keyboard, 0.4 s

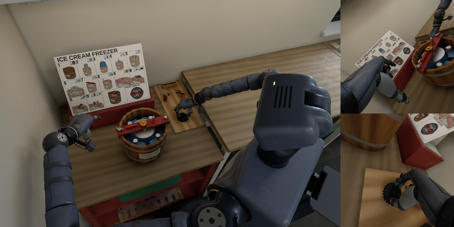R 141 1028 809, 0 100 0, -98 0 17, 36, tips 15 21 124, 23 72 125, 6 73 125, -10 40 66, -21 39 59. L -266 767 511, 8 94 33, -23 34 -91, 68, tips 15 10 123, 15 -103 124, 6 -43 75, -10 -41 66, -22 -40 59. Base. Camera 1063, 5 78 62, 100 -6 0

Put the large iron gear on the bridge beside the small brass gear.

R> f1 x8 thumb 0 4 0 index 0 -4 0 middle 0 -4 0 L> x1
